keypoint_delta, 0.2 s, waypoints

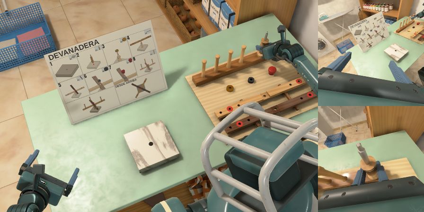R 392 1211 1111, -32 60 73, 91 -1 41, 29. L -322 956 459, 10 48 87, 88 36 -31, 110. Base. Camera 1291, -3 83 56, 100 4 0

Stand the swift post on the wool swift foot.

R500498500526499512474499488 L500500500 B500500500
